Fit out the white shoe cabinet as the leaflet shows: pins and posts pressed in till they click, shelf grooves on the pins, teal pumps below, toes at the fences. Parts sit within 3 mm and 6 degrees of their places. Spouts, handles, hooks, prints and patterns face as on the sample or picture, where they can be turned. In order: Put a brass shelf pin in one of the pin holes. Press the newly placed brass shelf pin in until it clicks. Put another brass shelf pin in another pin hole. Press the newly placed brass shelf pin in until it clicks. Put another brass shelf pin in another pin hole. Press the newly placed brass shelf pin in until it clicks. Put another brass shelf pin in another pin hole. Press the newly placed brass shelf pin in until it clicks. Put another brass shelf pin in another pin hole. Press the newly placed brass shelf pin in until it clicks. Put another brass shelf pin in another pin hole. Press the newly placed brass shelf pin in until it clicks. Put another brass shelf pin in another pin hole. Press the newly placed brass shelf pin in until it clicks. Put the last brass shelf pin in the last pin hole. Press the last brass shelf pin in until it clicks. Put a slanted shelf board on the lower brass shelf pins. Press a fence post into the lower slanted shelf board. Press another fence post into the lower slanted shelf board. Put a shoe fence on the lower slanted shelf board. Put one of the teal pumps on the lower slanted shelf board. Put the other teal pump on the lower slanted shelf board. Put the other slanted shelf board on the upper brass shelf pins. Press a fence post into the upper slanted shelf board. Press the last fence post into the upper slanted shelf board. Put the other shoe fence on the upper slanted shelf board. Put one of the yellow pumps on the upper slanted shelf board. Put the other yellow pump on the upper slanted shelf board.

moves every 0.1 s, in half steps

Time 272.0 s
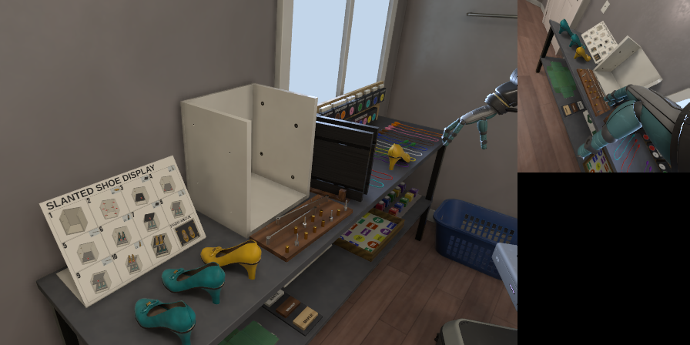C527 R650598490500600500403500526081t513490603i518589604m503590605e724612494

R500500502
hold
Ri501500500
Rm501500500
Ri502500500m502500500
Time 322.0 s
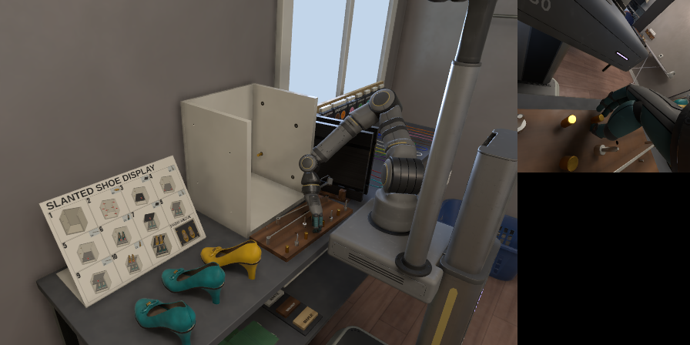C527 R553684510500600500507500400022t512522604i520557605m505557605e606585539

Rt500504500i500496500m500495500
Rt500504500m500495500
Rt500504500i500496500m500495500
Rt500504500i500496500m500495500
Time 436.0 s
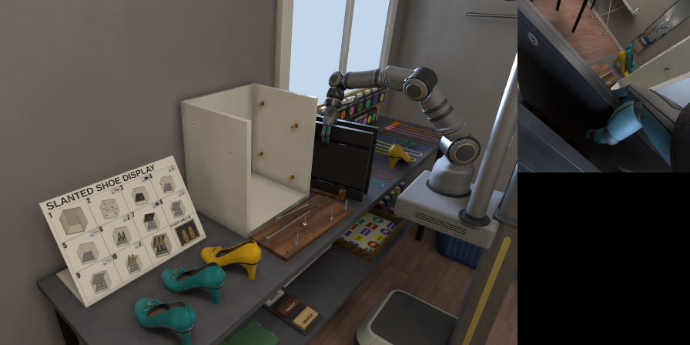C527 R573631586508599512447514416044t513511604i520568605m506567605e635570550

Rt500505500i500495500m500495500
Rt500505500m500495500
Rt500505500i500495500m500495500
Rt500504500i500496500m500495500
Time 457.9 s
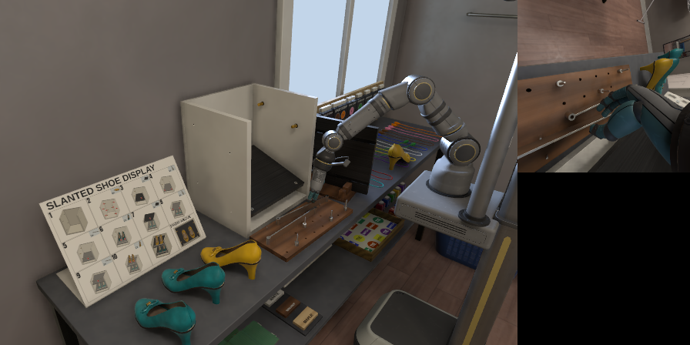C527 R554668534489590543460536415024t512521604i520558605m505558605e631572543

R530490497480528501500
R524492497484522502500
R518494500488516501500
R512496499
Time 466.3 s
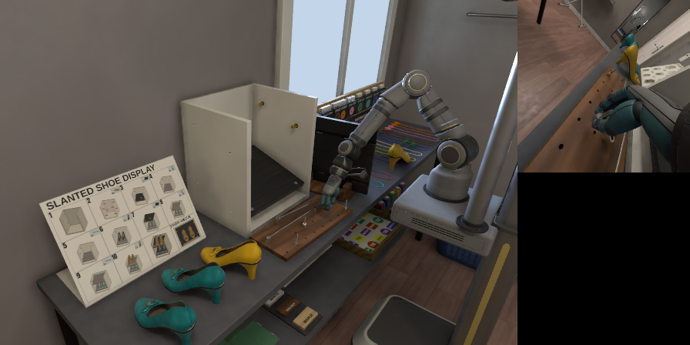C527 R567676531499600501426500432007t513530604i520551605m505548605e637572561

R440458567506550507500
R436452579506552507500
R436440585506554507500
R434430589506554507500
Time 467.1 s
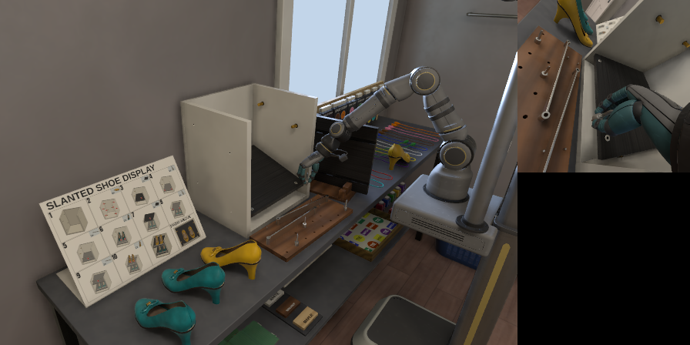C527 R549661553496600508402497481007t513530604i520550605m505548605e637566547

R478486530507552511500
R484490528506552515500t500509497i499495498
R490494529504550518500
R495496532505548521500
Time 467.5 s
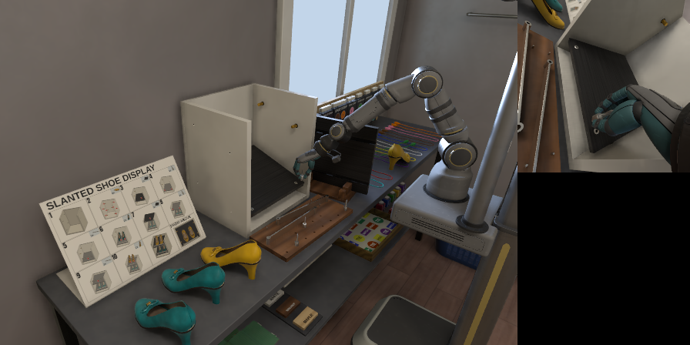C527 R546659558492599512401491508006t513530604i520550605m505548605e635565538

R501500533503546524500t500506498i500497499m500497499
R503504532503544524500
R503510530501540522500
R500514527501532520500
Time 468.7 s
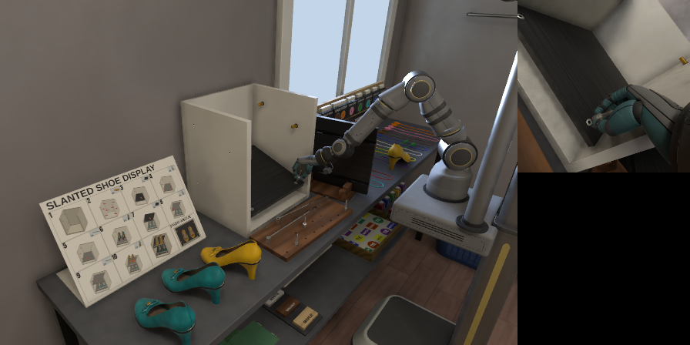C527 R544665566478596520414471542007t513530604i520550605m506548605e630569539

hold
R500504502
R501508504
R499512504502500501500
R499514506
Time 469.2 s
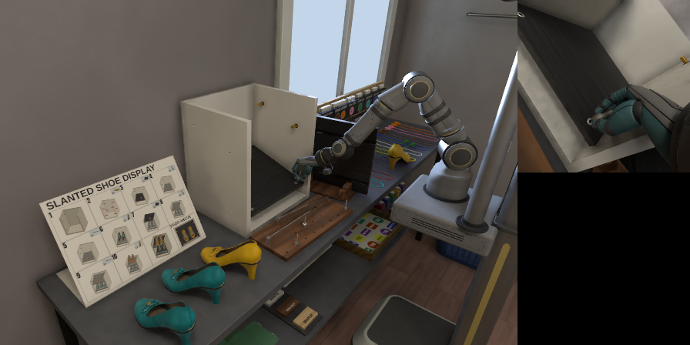C527 R544666567478595520414471542007t513530604i520550605m506548605e629570540

R497512507
R498510509
R496508509
R496506509
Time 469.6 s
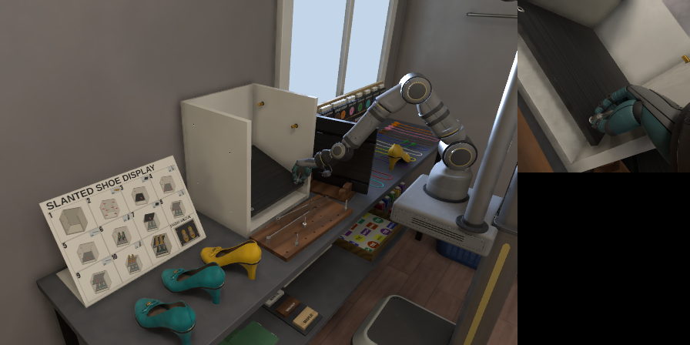C527 R544668568477595521414471542007t513530604i520550605m506548605e628571541

R497506507
R499508504
hold
hold
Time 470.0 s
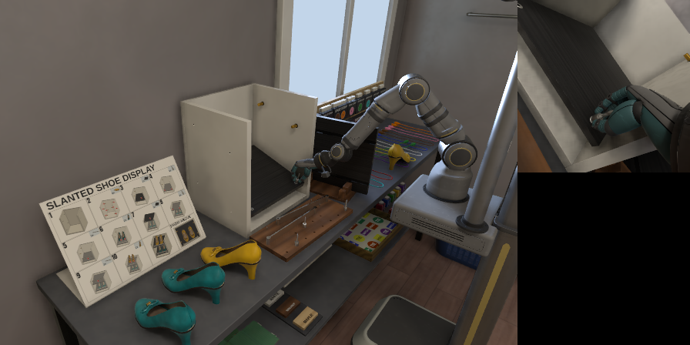C527 R543669568477595521414470542007t513530604i520550605m506548606e627572541

R500502500
hold
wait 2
R500504502t501507498
R501508504t501508497i499496498m499496498
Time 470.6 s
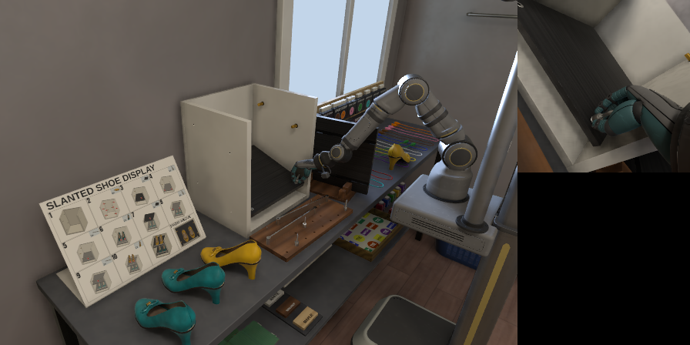C527 R543670568477595521414470542007t513530604i520550605m506548606e626572541

R501510504
R501510504
R500510502t501508498i499496499
R499510502t501509498i499495499m500496499
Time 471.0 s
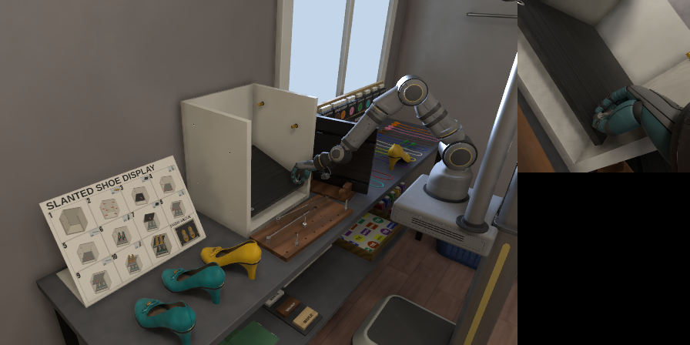C527 R543671568477595521414470542006t513531604i520550604m505547605e626573542

Rt501510497i499494499
Rt501511496i498493498m500495498
hold
hold
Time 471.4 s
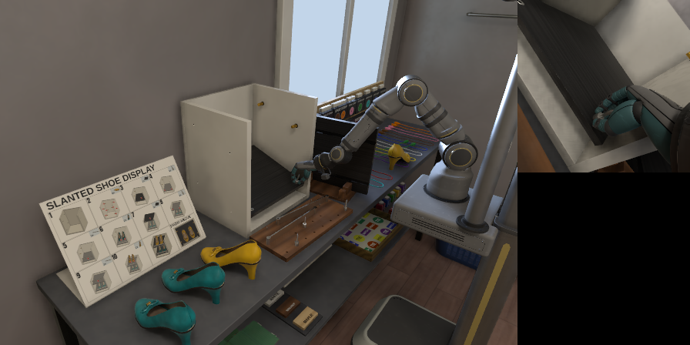C527 R543671568477595521414470542005t513531604i520551605m505547605e626573542

R500506502t501506499i500496499m500497499
R500504502t500501500i501500500m500500501
Rt500499500i500501500m500501500
R500502502t500498500i500502500m500502500
R502494501t500497500i500502500m500503500
R506484499t500496500i500503500m500503500
R507468494t500491500i500507500m500510500
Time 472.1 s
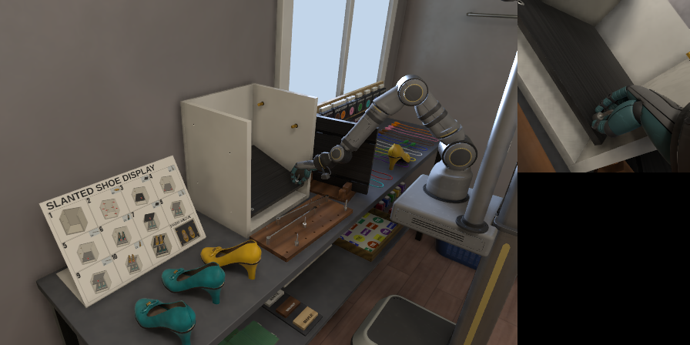C527 R543671568477595521414471542011t513528604i521554605m505550606e626572542

R512454489t500493500i499505500m500508500
R513442474498494499500i499502500
R512440456495490497500
R503464423492478494500
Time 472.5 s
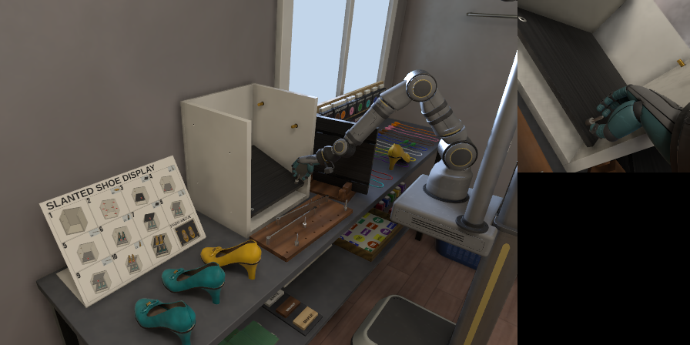C527 R545663565477595519413471540024t513522604i520558605m505558606e631567539

R490494394489468488500m501500500
R478520372486460483500
R471528359483456479500
R470528355483456479500
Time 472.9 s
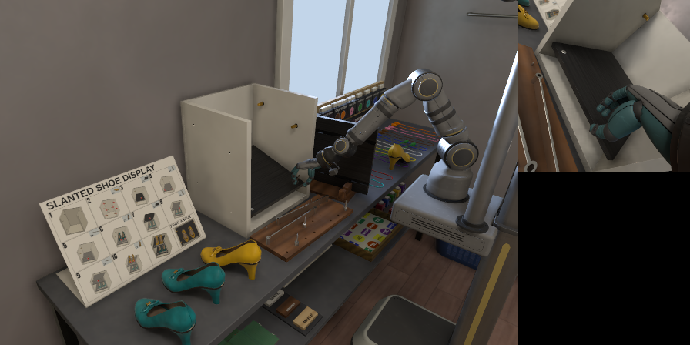C527 R543664547482598510405480525024t513521604i520557605m506558606e632567535

R470524353485460479500
R471518351487464480500
R475514348490470484500
R481510346495476487500
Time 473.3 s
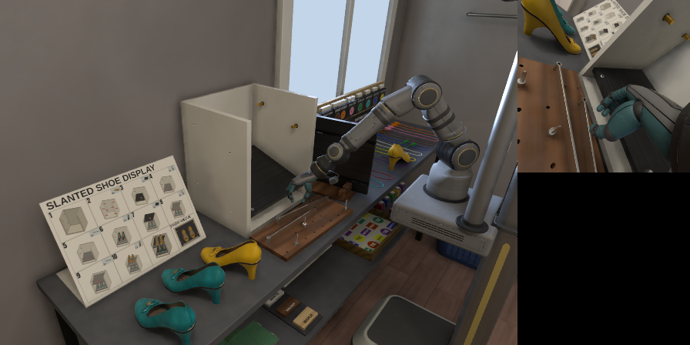C527 R538667523492600500400492506024t513521604i520557605m506558606e627571523

R485508347498480490500
R489506355502484491500
R492508370503488493500
R497516398503490495500
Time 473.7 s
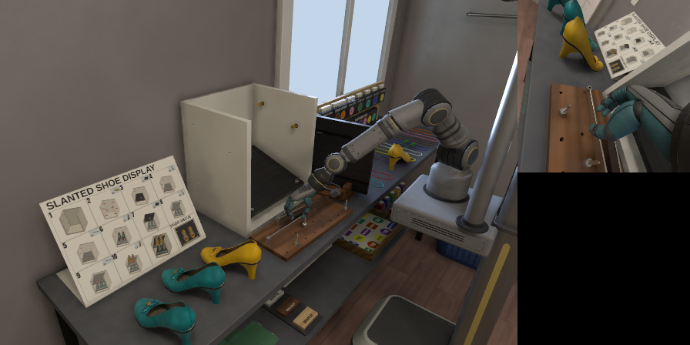C527 R536669501498600499400498497024t513521604i520557605m506558606e627577504

R497524427503494495500
R498530457
R499530478
R501522494
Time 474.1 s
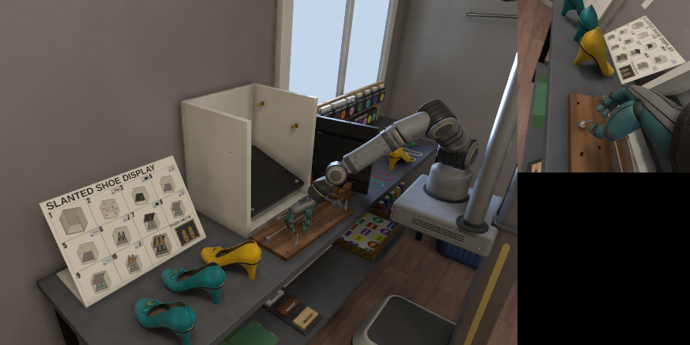C527 R536673491500600500400500494024t513521604i520557605m506558606e627582497

hold
R500504502
hold
hold
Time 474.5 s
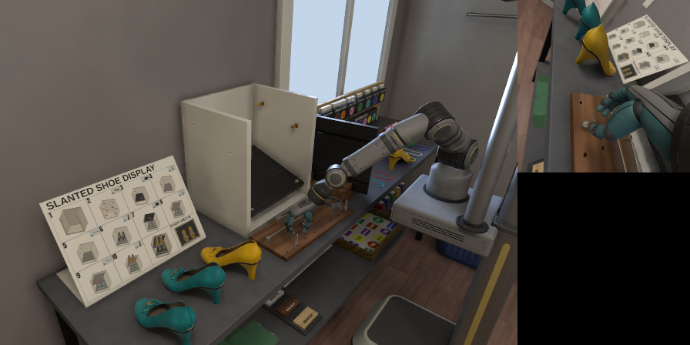C527 R536675491500600500400500494024t513521604i520557605m506558606e627583497

R500510502
R501522504
R499536504
R499544504
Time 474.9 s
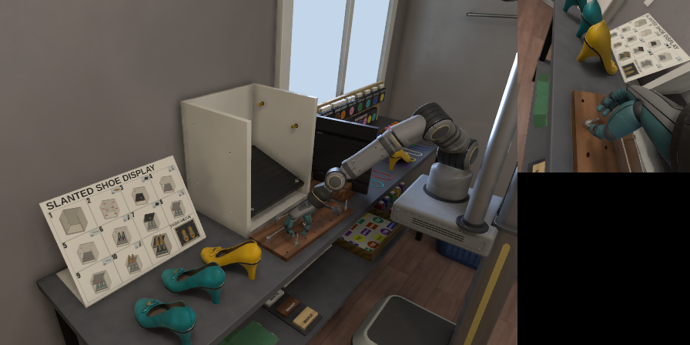C527 R536678491500600500400500494024t513521604i520557605m506558606e625584497

R499546504
R500542502
R501534504
R500524502
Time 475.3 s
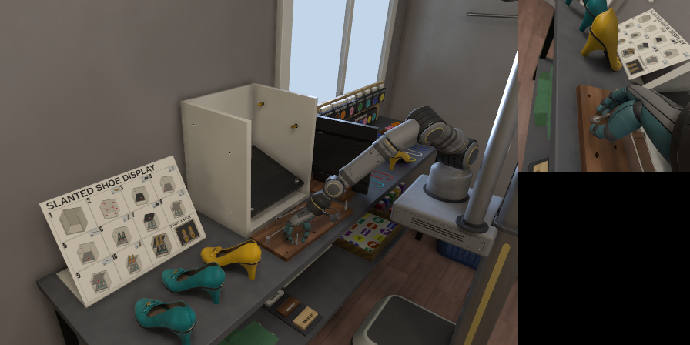C527 R536685491500600500400500494024t513521604i520557605m506558606e622587499

hold
R500506502
hold
Rt500501501i500497500m500496500
R500500502t500504501i500495500m500494500
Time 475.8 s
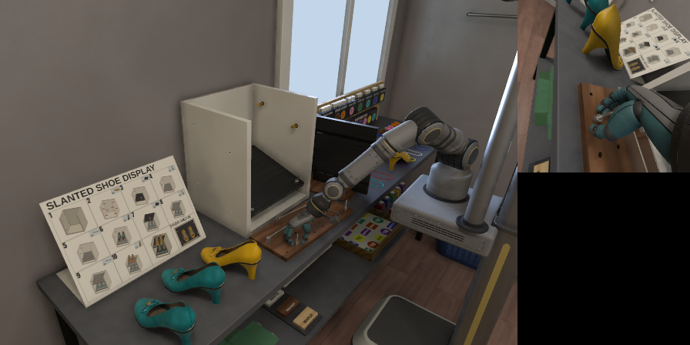C527 R536686491500600500400500494023t513521604i520557605m506557606e621588499

Rt500504500i500495500
Rt500506500i500495500m500494500
Rt500506500i500495500m500494500
Ri500495500m500494500
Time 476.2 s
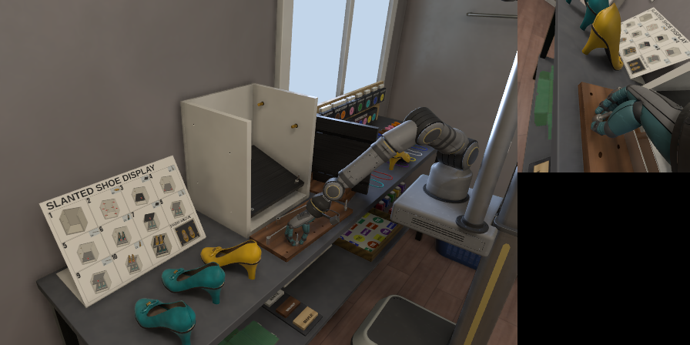C527 R536686491500600500400500494011t513527605i520551605m506550606e621588499

Ri500495500m500494500
Rt500503499i500499500m499498499
Rt501508497i499498499m499497498
Rt501513496i499496498m499496497
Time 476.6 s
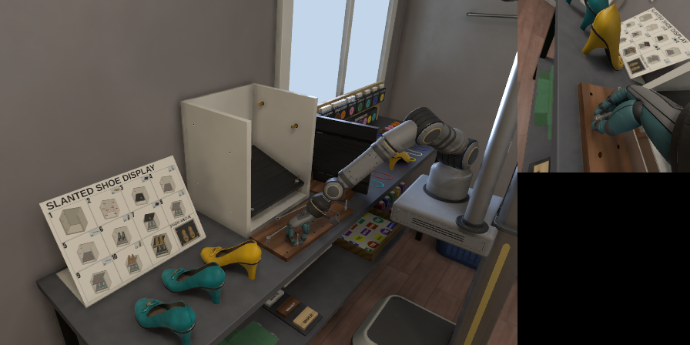C527 R536686491500600500400500494008t513528605i520549606m505547606e621588499

hold
Ri499494498m500495498
hold
Rt500508497m500496498
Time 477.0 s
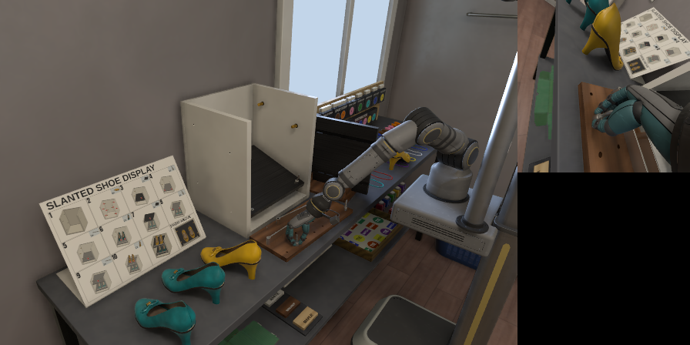C527 R536686491500600500400500494006t513530604i520549606m505547605e621588499

hold
hold
R500488502
R500478502
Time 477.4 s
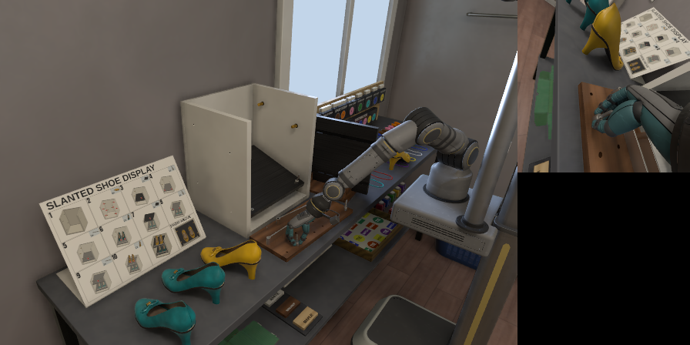C527 R536686491500600500400500494006t513529604i520549606m505547605e621588499

R500464502
R497456505500502502500
R480452519503510503500
R458450539506520507500
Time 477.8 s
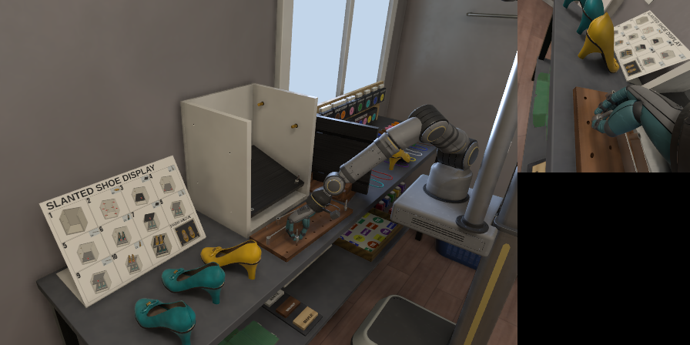C527 R535680492499600500400499495006t513529604i520549606m505547605e624586498

R434452559507530513500
R416450571510538516500
R406446579511544520500e482586459
R402442580513546522500t500510497e478598468
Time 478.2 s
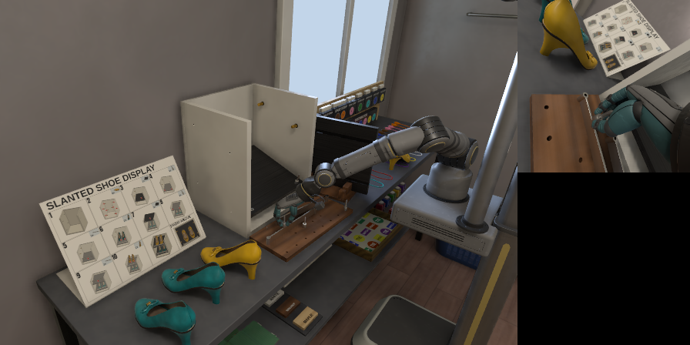C527 R523673502493600505401493513006t513529604i520549606m505547605e623594492

R402438574514544524500t500511497i499494498e466606485
R408440564514540524500
R420450552512534524500
R436466542509528522500
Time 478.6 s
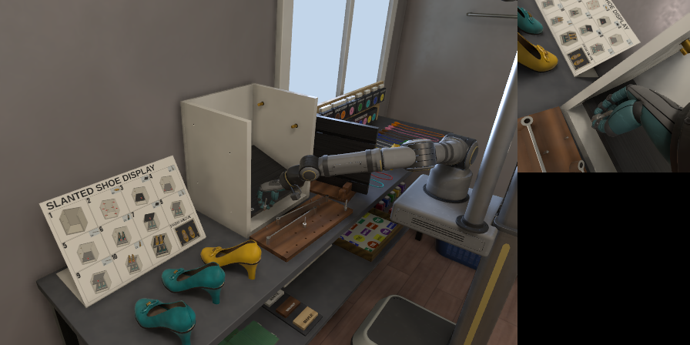C527 R508664513484598515408480534006t513529604i520549606m505547605e618609491

R453490529506520517500
R469508524
R481520515501506506500
R488522511
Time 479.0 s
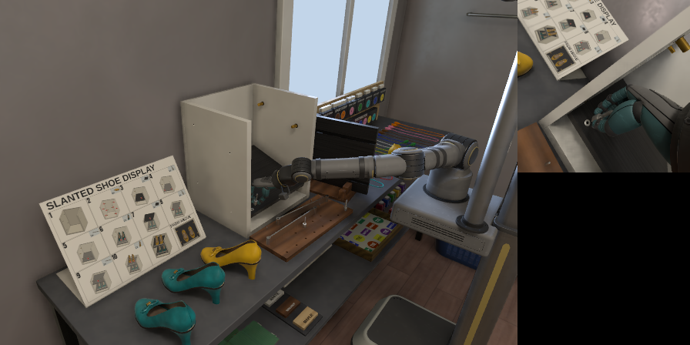C527 R502663517479596519413472541006t513529604i520549606m505547605e614616495

hold
hold
R501502504
hold
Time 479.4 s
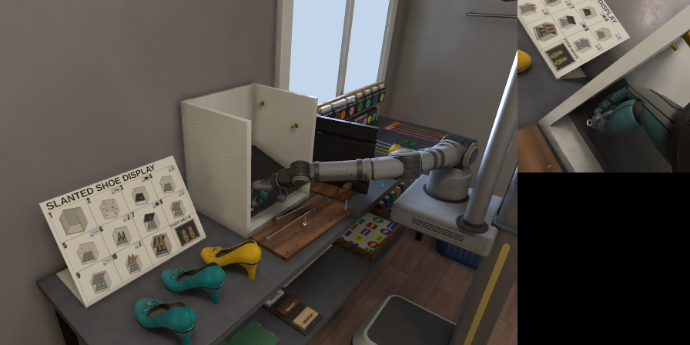C527 R501665518478596519414472542006t513529604i520549606m505547605e613618496

hold
hold
R501506504499498504500
R499514506497498507500t501510497i498493497
R498516509
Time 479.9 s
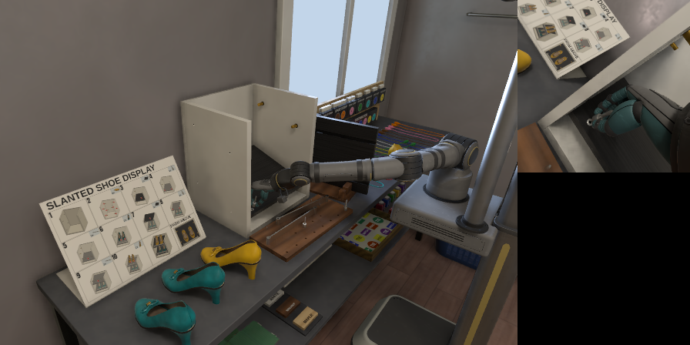C527 R501666518477595519414471541006t513529604i520549605m505547605e613618496

R498512509499500504500
R496508509t500507498i499495498m500497499
R496506509500500502500
R497508507
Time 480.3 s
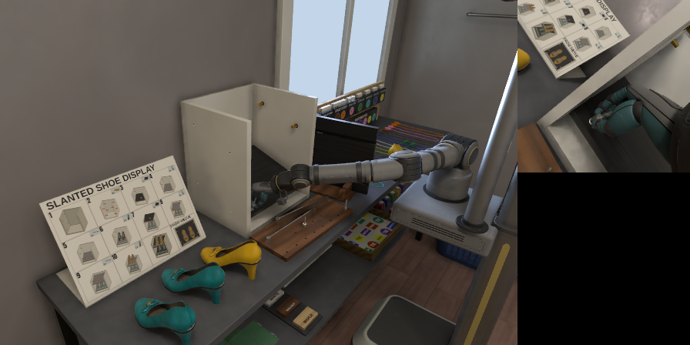C527 R500668519475595518414469541007t512529605i520549605m505547605e613619496

R499510506
hold
R500504502
hold
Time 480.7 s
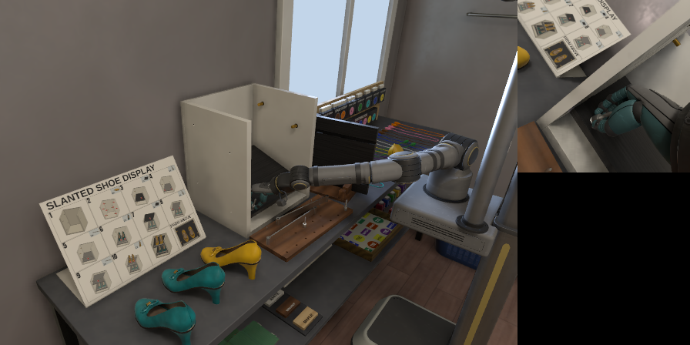C527 R500670519475595519414469541007t512529605i520549605m505547605e613620497

hold
R500498502
hold
Rt501509497i499494498
R501502504
R501508504t501510497m500496498
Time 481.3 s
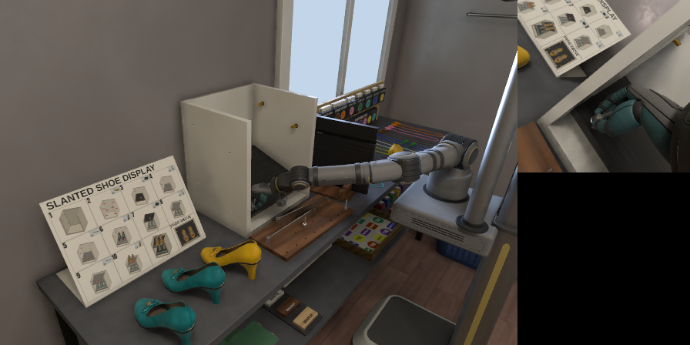C527 R500670519475595519414469541006t512529604i520549605m505547606e613620497

R499510504i498493498
R499510504
R499510506
R501512506t501511496
